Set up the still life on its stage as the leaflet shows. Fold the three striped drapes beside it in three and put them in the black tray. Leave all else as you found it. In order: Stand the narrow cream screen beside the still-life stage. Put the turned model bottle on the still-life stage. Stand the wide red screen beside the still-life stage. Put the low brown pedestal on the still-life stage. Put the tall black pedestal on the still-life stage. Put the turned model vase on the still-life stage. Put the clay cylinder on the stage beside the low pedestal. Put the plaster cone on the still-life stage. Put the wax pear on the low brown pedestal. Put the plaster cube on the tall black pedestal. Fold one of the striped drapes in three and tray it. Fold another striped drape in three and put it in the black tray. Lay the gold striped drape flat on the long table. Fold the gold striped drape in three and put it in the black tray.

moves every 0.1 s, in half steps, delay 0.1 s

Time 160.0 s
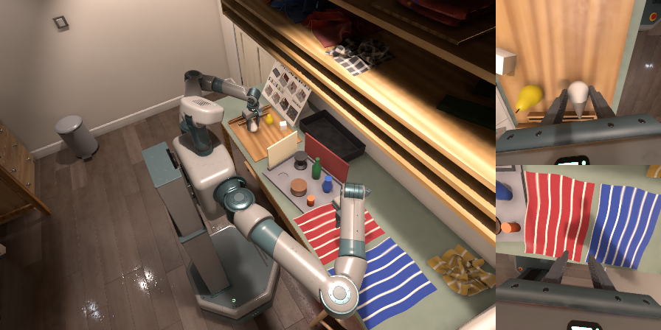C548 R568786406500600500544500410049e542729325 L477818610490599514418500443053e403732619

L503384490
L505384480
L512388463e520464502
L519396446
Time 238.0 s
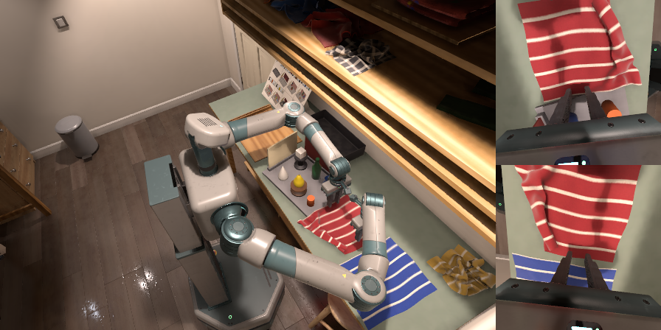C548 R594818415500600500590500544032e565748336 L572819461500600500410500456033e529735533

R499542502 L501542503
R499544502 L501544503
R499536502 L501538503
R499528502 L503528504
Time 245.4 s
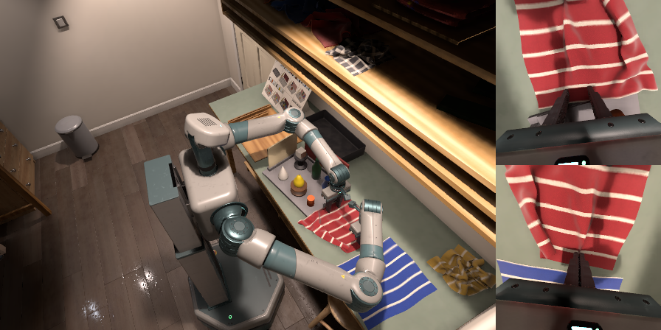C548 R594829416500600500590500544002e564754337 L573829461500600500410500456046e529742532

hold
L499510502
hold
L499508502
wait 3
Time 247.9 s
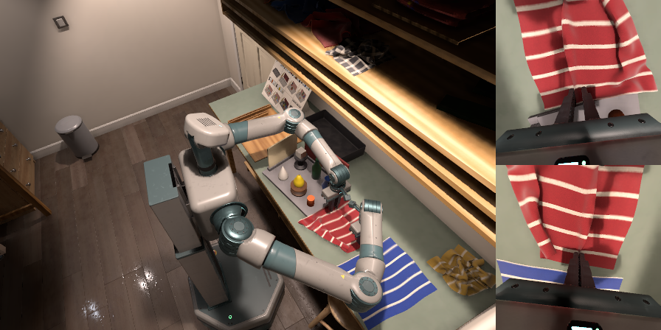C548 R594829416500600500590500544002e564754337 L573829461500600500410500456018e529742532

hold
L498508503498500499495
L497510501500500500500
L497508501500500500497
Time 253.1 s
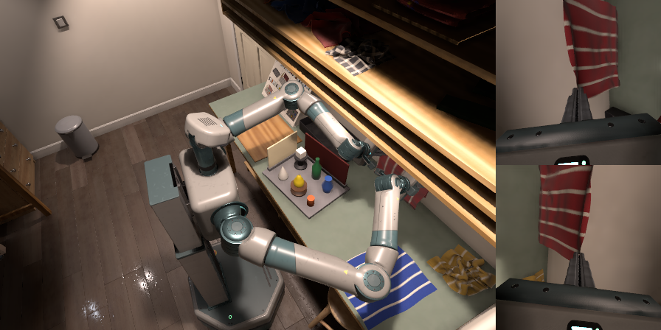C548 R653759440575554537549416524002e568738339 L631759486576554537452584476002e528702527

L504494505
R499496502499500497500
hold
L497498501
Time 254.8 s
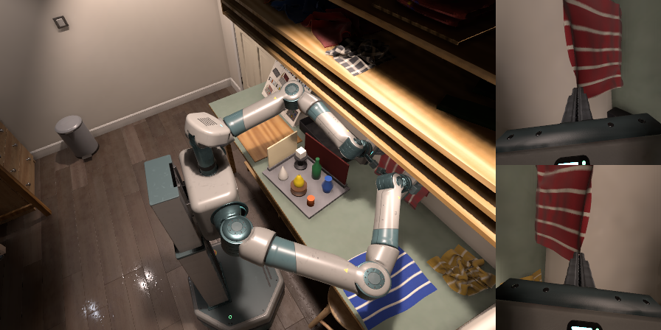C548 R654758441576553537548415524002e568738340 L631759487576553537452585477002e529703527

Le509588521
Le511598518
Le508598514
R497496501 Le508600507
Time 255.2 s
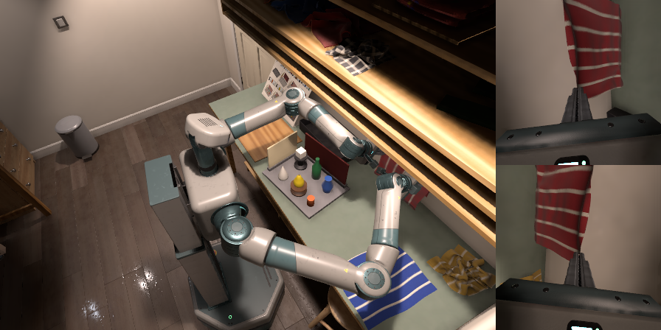C548 R654758441576553537548415524002e568738340 L632758486576554537451584477002e530716530

Le506598501
Le503584499
Le503556495
hold
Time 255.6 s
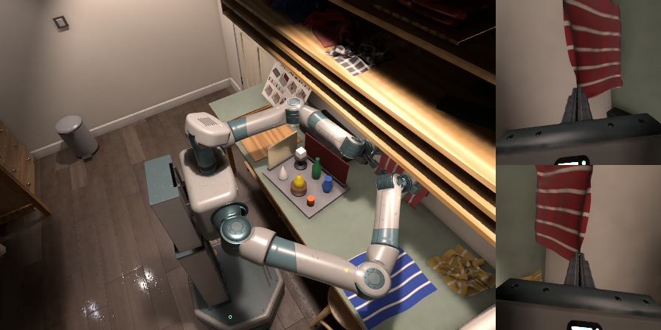C548 R654758441576553537548416524002e568738340 L632759487576554537452584477002e531727531

hold
hold
hold
hold
hold
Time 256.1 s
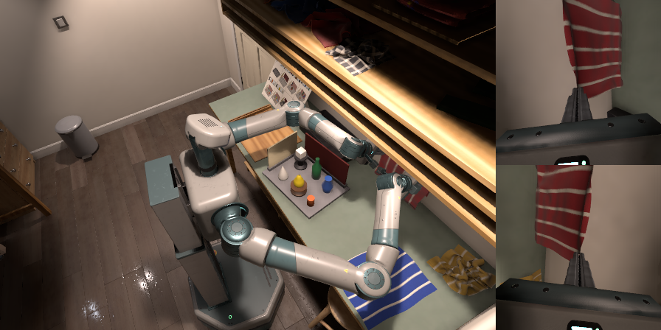C548 R654758441576553537548415524002e568739340 L631759487576553537452585477002e531730530

B500501500
B499506500
B499515500
B498525500
B498534500
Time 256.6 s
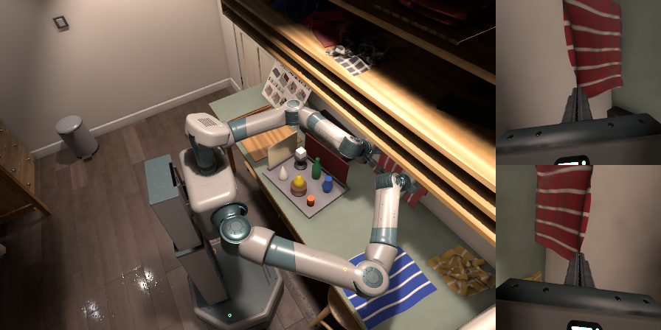C548 R652758445576553537548415524002e566739345 L630759491576553538452585477002e529730535

L495498509498502499500 B496542500
L496496503 B496549500
B495556500
B495562500
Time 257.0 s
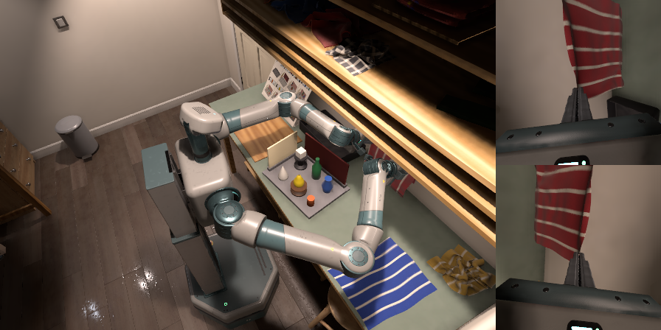C548 R645758461576553537548415524002e561739357 L623759507576553537452585477002e523731548

B495567500
B495570500
B494573500
B494574500
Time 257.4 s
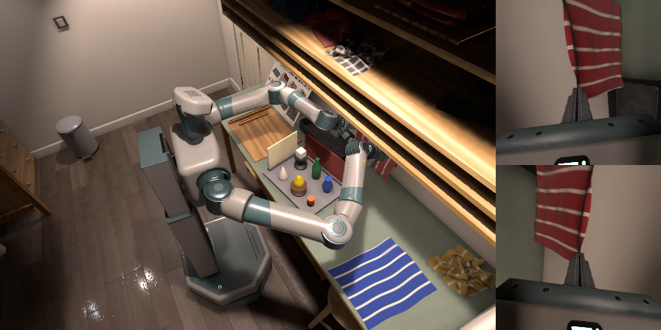C548 R635758486576553537548416524002e551739382 L613758532576553536452585477002e513730573

B494575500
B494574501
B494572501
B494568500
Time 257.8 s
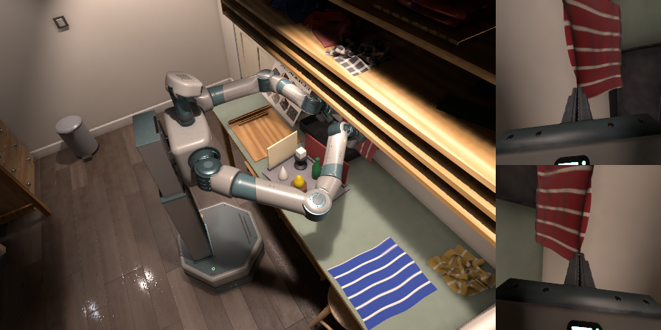C548 R623758514576553537548415524002e539739410 L601758560576553537452585477002e501730601

B495564500
B495559500
B496553500
B496545500
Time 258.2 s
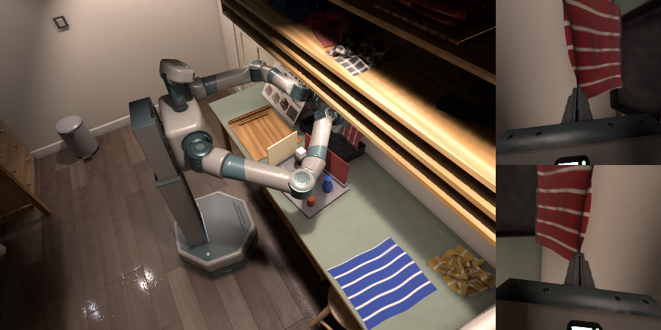C548 R613758538576553537548416524002e528739434 L591758584576553536452585477002e491730625

B497537500
B498528500
B499520500
B499510500
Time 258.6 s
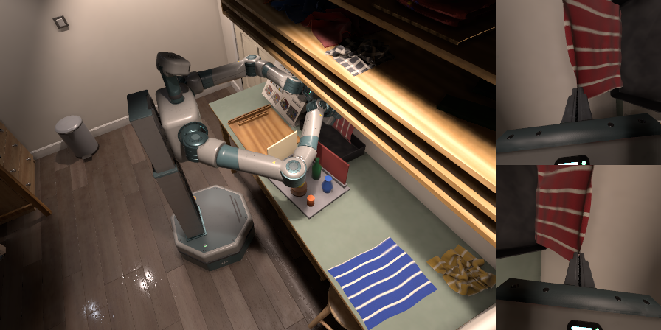C548 R607758552576553537548415524002e521739451 L585758598576553536452585477002e484730642

hold
L497498496
hold
hold
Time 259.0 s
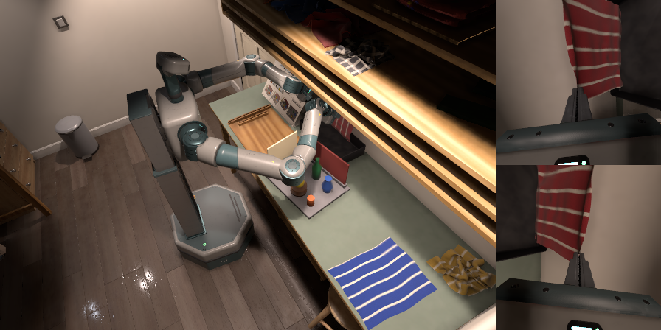C548 R607758552576553537548415524002e521739451 L585758598576553537452585477002e483730643

hold
hold
hold
hold
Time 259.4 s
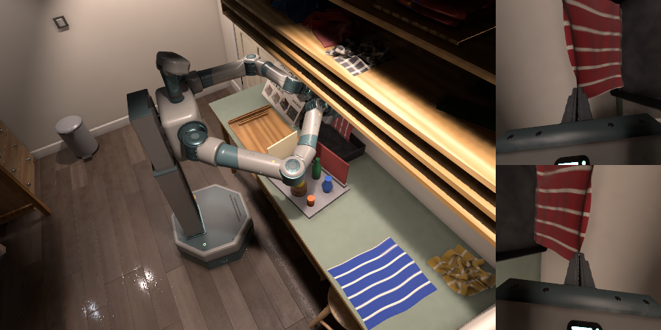C548 R607758553576553537548416524002e521739451 L584759598576553537452585477002e483731643

hold
hold
hold
hold
hold
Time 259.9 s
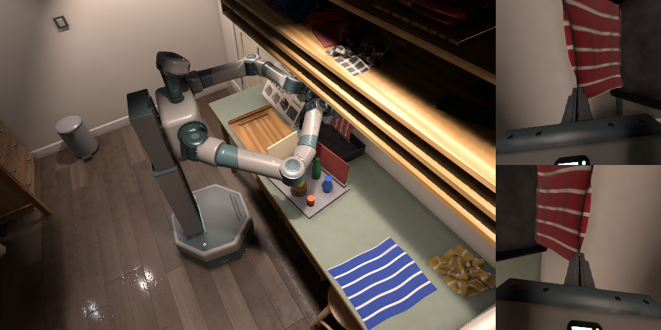C548 R607758552576553537548415524002e521739451 L584759598576553537452585477002e483731642

hold
R493498501 L493500501
R488502498 L488502498
R478506494499500502500 L478506494499500502500
R469508490 L468508491
R459512486498500503500 L458512488498498503500
R450516483 L449516485498498503500
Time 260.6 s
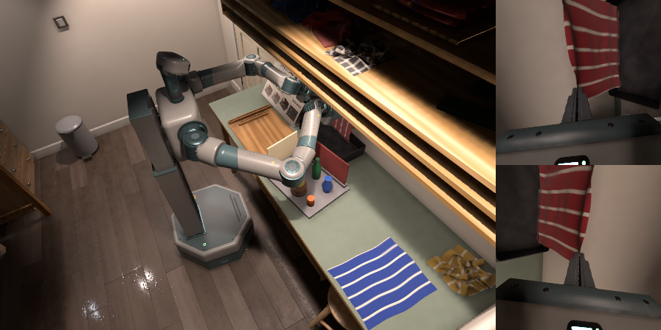C548 R604759552576554537548416524002e520739450 L582759597576554536452584477002e483731643

R444520482498500503500e488502473 L444520482498498503500e495508504
R440526480497500505500 L440524480499500506500
R442532481496500507500 L440530480499500506500
R445540480495500509500 L445538480498500508500
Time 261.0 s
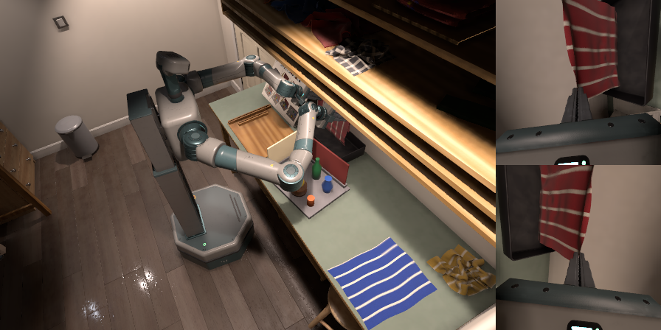C548 R597762549575555536550417525002e518740445 L574763595575555536450583475002e483732644

R453548482497500510500 L451548481495498509500
R459556484496500511500 L459556484494498510500
R468562487493500512500 L468560487493498512500
R481562494493500512500 L479562493493500512500
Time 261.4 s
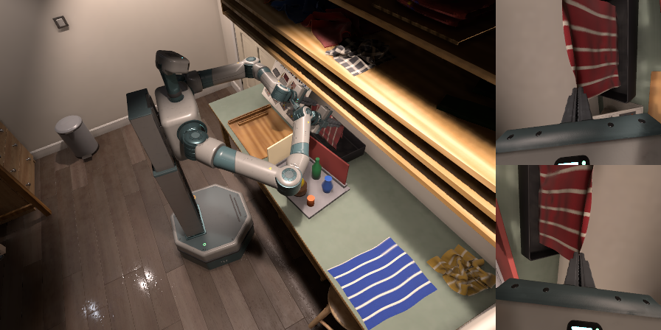C548 R589770546572560535554420526002e516742442 L567770592572560535447580474002e482736645

R502554505492500514500 L500554504494500515500
R523544515492500514500 L523546515492500514500
R540538523492500514500 L540538523491500516500
R545536526492500514500 L545538526492500514500
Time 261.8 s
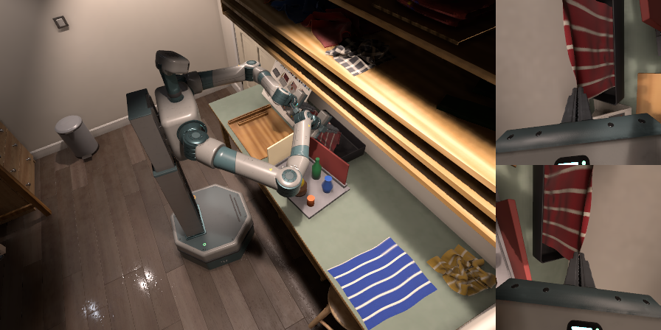C548 R588779545567566533559425529002e517744443 L566779591567566534441575471002e482741644

R544540525492500514500 L545540526492502514500
R542542524492500514500 L542542524492502514500
R540544523492500514500 L542544524492500514500
R540544523494500515500 L540546523492500514500
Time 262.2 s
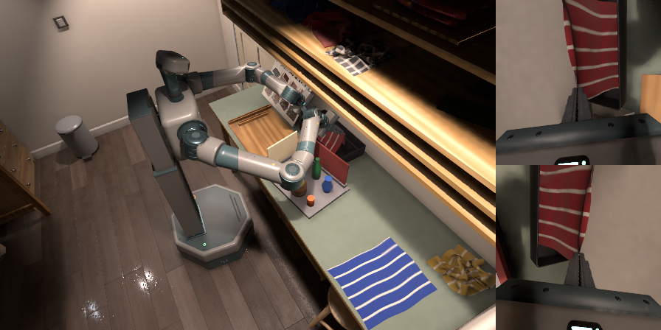C548 R596785549562573530565431532002e520744451 L573785595561573531435569468002e482743643

R541544521495500513500 L540546523493500512500
R541544521493500512500 L540546523493500512500
R540546523493500512500 L540546523493500512500
R538546522492500514500 L540546523492500514500
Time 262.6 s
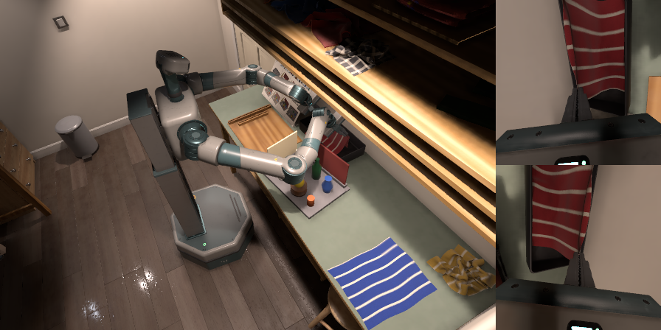C548 R603793552555578528570438535002e523745460 L580793598555578528430562466002e483745640

R538544522492502514500 L538544522492500514500
R537540521493502512500 L535542520493500512500
R531536518494500510500 L531536518494500510500
R526530515495500509500 L526530515495500509500
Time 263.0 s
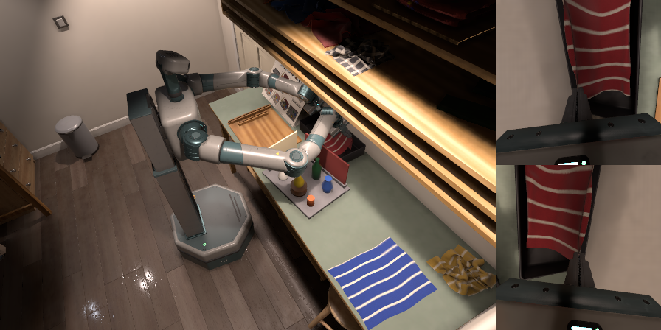C548 R609800556549584524575445537002e525746471 L587800602549584525425555463002e484747635

R519522511496500507500 L518522513496500507500
R511514509 L511514509
hold
R501500503
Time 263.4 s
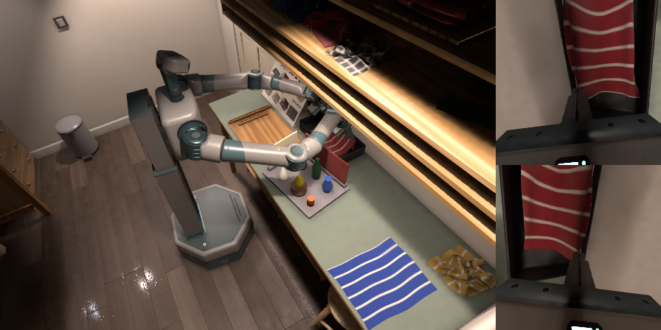C548 R613805558545586523578450538002e526747478 L591805603545586523422550462002e486747630

L499498502
hold
hold
hold
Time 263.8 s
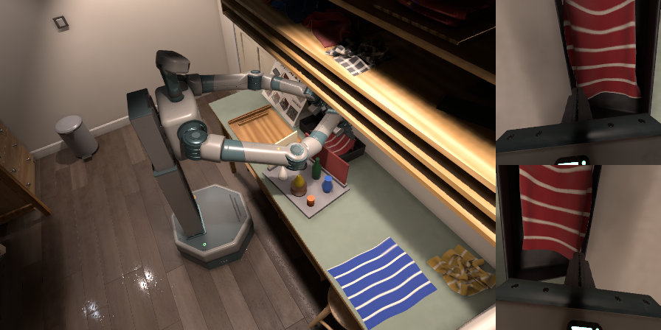C548 R614805558545586522578450538002e526747479 L591805604545586522422550462002e486747630

R499492502 L498492503
R501484503501500498500 L498486503499500497500
R503474504501500494500 L503474504501500494500e501486503
R504464505502500492500 L504464505502500492500
